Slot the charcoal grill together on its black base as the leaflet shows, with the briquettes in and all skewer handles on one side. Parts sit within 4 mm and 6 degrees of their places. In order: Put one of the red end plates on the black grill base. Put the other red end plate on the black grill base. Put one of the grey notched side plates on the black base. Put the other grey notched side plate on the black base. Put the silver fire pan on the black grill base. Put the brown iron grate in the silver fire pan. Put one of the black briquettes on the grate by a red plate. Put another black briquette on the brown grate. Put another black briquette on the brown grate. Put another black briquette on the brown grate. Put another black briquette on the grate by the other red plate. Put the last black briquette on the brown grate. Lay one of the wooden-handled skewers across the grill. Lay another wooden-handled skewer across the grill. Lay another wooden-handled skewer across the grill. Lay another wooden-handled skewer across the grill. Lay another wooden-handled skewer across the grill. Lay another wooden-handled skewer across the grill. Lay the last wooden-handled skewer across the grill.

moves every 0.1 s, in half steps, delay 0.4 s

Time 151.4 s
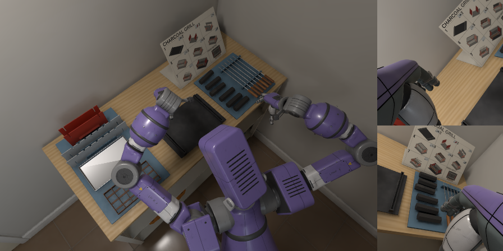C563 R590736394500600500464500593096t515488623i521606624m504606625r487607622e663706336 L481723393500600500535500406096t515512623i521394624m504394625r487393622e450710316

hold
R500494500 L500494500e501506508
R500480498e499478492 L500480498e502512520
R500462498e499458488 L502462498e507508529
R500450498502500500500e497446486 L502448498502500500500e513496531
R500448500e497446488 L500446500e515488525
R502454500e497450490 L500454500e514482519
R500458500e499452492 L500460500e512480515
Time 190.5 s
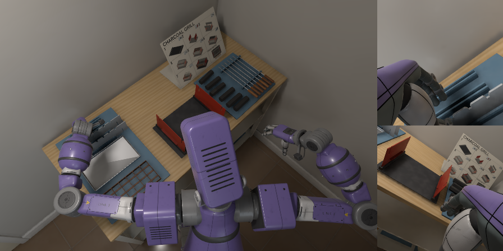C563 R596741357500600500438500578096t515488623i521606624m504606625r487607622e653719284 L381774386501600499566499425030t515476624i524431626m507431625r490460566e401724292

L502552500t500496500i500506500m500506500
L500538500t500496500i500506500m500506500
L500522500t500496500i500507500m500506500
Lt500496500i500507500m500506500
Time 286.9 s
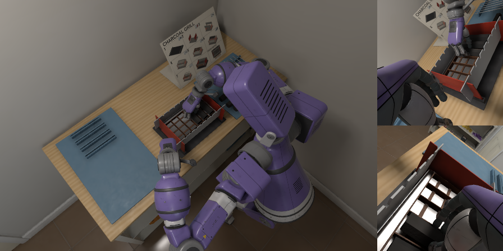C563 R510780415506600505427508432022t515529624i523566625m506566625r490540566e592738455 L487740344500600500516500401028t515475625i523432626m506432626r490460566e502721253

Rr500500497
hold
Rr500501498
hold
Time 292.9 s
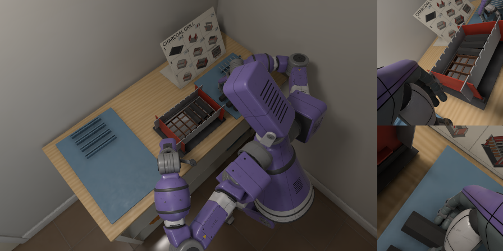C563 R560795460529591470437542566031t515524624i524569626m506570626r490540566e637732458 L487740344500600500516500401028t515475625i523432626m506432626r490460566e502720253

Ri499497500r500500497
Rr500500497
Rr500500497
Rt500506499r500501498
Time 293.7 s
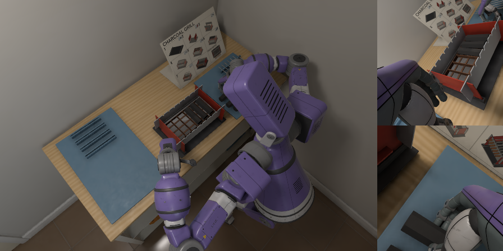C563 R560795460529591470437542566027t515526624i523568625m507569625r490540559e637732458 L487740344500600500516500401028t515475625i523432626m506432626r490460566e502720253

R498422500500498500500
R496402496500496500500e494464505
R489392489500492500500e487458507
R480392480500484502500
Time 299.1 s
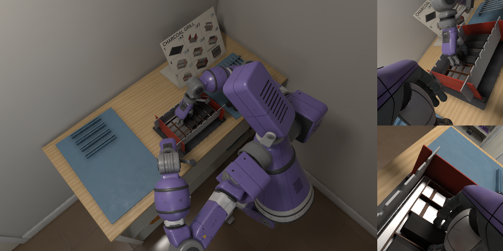C563 R502780407513598513428519433031t515524624i524570625m506571625r490542558e578735449 L487741344500600500516500401028t515475625i523432626m506432626r490460566e502721253

R502500504491500509500r500499506
R505500506487500511500t500504500i500496500m501500500
R505500506487500513500t500501500i499500500m500499500
Rt500505499i499498500m500497499r500500498
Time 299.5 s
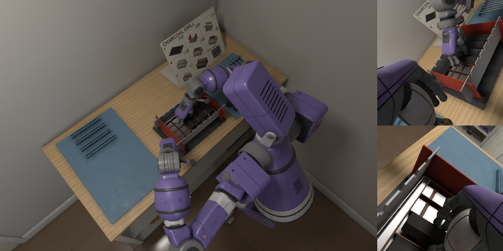C563 R502780407513598513428518433029t515525624i524569625m506569625r490540562e579736449 L487741344500600500516500401028t515475625i523432626m506432626r490460566e502721253

Rr500500497
Ri500497499m500497499
Rt500505499r500500497
Rr500500497
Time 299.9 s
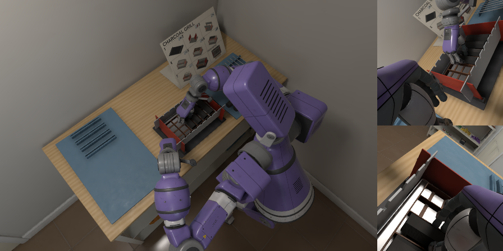C563 R502780408505600504427506432022t515529624i523566625m506567625r490540566e584739451 L487740344500600500516500401028t515475625i523432626m506432626r490460566e502721253

hold
Ri500499500r500501498
hold
Rt501504499 Lt500502500i500498500m500498500
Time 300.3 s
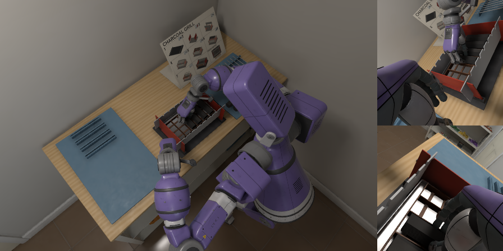C563 R502780408504600504427506432020t515530624i523565625m506565625r490540562e584739451 L487741344500600500516500401028t515475625i523432626m506432626r490460566e502721253

R500500500t500501500i500499500m500499500 Lt500507500i500493500m500493500
R500496500t500499500i500501500m500501500r500499501
R500488500t500498500m500502500
R500478500t500498500i500502500m500503500
R500466500t500496500m500502500r500500502
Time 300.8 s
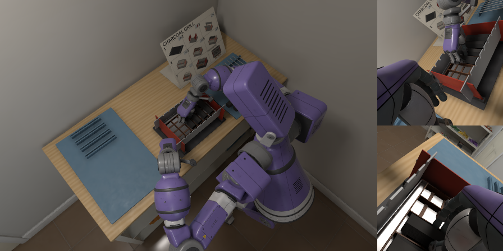C563 R502780408505600504427506432020t515530624i523565625m506565625r490541559e584739451 L487740344500600500516500401032t515477625i523430626m506429626r490460566e502721253

R504456500r500500504
R517442506498506500500i500501500r500500504
R536430517498512500500r500500503e534462523 L500500504
R561440528498518500500r500500502e561466532 L508502521498494500500
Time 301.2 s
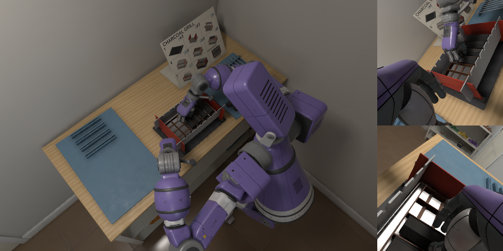C563 R502775408505600504427506432025t515527624i523567625m506568625r490540561e584737451 L487740344500600500516500401041t515481625i523425626m506425626r490460566e502721253

R582452536500524502500 L514508543496486498500
R595466541500528500500 L523512570492476497500
R597470543498530500500 L529516592488470497500
R597474545498530500500 L535518607488466497500
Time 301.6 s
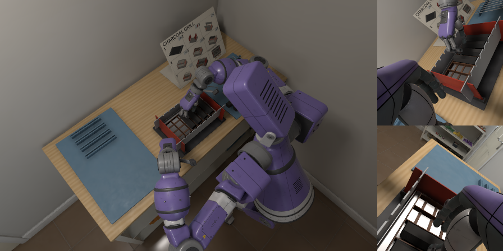C563 R509763411504600503422505438027t515526624i523568625m506568625r490540565e590731455 L487741346500600499517499402041t515481625i523425626m506425626r490460566e500720254

R597476543498530500500 L535518611487464495500e402486663
R597476543500530500500i500501500 L537518613489464495500e425480676
R595476541500528500500 L537518609489464495500e451478672
R597474543500530500500 L535518611489464493500
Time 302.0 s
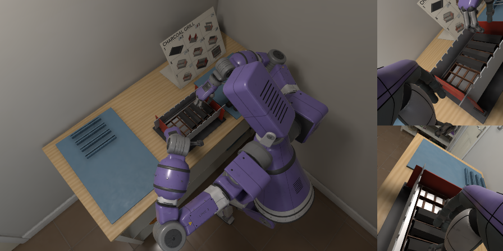C563 R529756419503600502411504455027t515525624i523568625m506568625r490540566e613728461 L493744362503600492536491407041t515481625i523425626m506425626r490460566e482718275

R597476541498530500500 L535520609489464491500
R597476541498528502500 L535520609491464491500
R597476543500528502500 L537520609491464491500
R595476541500528500500 L535518607493464491500
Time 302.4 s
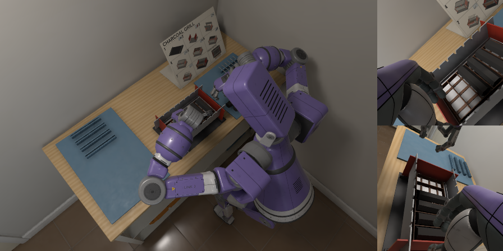C563 R549751428503600501403503476028t515525624i523569625m506568625r490540566e638724458 L501748385511598485558482421041t515481625i523425626m506425626r490460566e471714310

R595476541500530500500 L535520607493466491500e540484615
R595476541500530500500 L535520607493464489500e549472606
R588476537500526500500e582488417 L535518607495464488500e556482599
R569482529500520500500 L532518603497466488500
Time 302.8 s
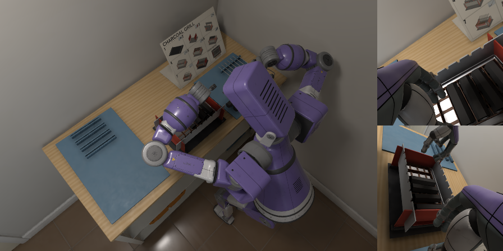C563 R570746436501600500400501496028t515525624i523569625m506568625r490540566e663720446 L509751408522596482575472440041t515481625i523425626m506425626r490460566e475713340

R546488521500514500500 L530520598497468490500
R525494514500508500500 L524514580499474492500
R509498505 L518510557499482494500
L509504529502490496500
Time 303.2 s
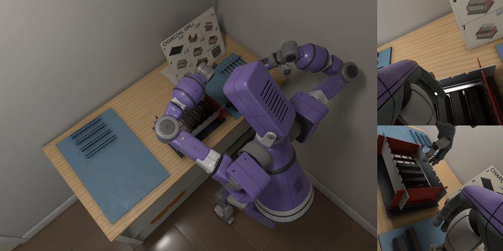C563 R588741443500600500401500515028t515525624i523569625m506568625r490540566e680717430 L517755430534593484585462462041t515481625i523425626m506425626r490460566e486710362

L503502510502496498500
L498500500
hold
B500500499
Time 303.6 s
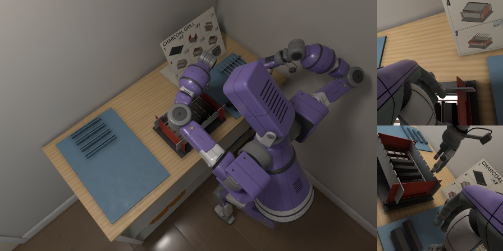C563 R591740445500600500402500519028t515525624i523569625m506568625r490540566e683717426 L522758443540591488587458476041t515481625i523425626m506425626r490460566e495712373

B499502492
B498506480
B497511464
B497514451
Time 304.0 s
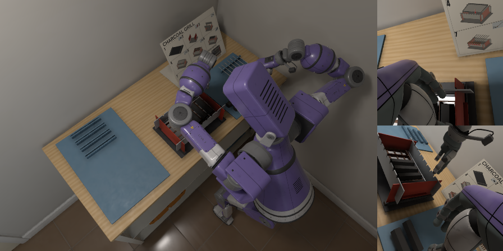C563 R591740445500600500402500519028t515525624i523569625m506568625r490540566e683717426 L521758443540591488587458475041t515481625i523425626m506425626r490460566e495712372

B496517439
B495519432
B495521426
B495522423
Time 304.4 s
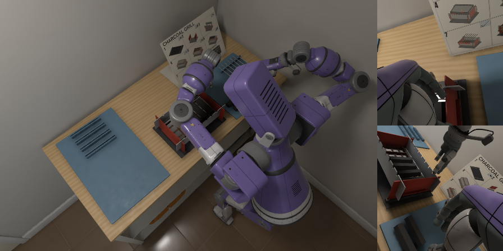C563 R599740441500600500404500528028t515525624i523569625m506568625r490540566e689717414 L529758446539591485585458467041t515481625i523425626m506425626r490460566e497712378

B495521426
B496520430
B496518437
B497515449
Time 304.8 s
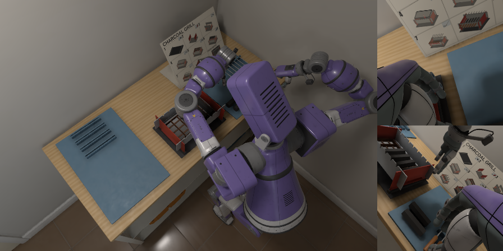C563 R615740431500600500412500547028t515525624i523569625m506568625r490540566e698717386 L548758450535591477576458451041t515481625i523425626m506425626r490460566e502712390

B497511462
B498506478
hold
hold
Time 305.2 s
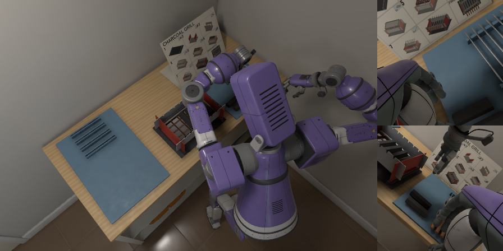C563 R627740419500600500422500562028t515525624i523569625m506568625r490540566e700717360 L565758450530591471566458437041t515481625i523425626m506425626r490460566e509712400

hold
hold
hold
hold
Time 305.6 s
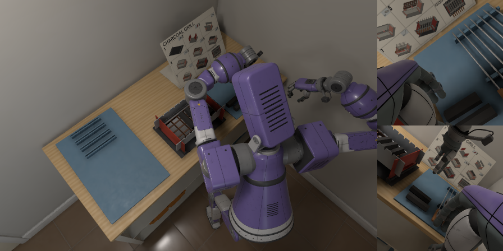C563 R630740417500600500424500565028t515525624i523569625m506568625r490540566e700717354 L569758450529591470563458435041t515481625i523425626m506425626r490460566e511712402

hold
L500518500
L502538500
L502562500
L504580502
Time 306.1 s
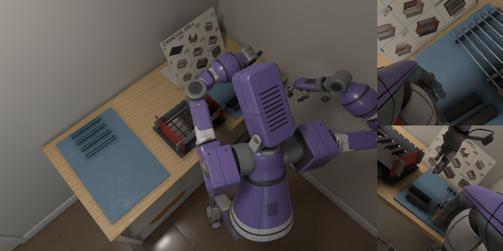C563 R630740417500600500424500565028t515525624i523569625m506568625r490540566e700717355 L569758450529591470563458435041t515481625i523425626m506425626r490460566e511712402

L504592502
L504596500e500546500
L502594500e500544498
L500586500e502542498
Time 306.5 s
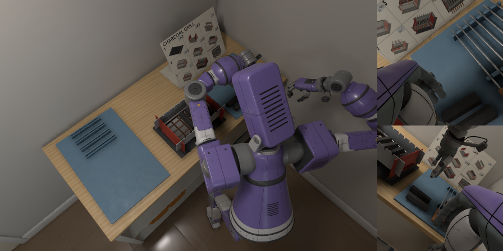C563 R630740417500600500424500565028t515525624i523569625m506568625r490540566e700717355 L569767450529591470563458435041t515481625i523425626m506425626r490460566e510719402

L500566500
L500548500
L500524500
L500508500
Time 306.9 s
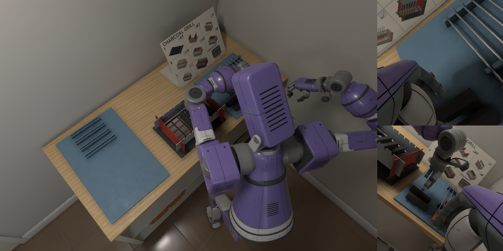C563 R630740417500600500424500565028t515525624i523569625m506568625r490540566e700717355 L570787450529591469563458435041t515481625i523425626m506425626r490460566e511728402

hold
Li501498500
Lt500495500i500502500m500503500
Lt500493500i500505500m500509500
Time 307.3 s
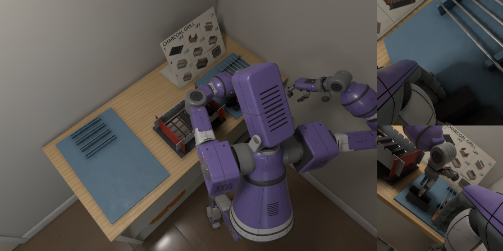C563 R630740417500600500424500565028t515525624i523569625m506568625r490540566e700717355 L570795450529591470563458435041t515481625i523426625m506425626r490460566e511732402

Li500509500m500506500
Lt500495500i500504500m500506500
Lt500495500i500505500m500504500
Lt500496499i500501500m500502499
Lt501493498i500503499m500503498r500500497
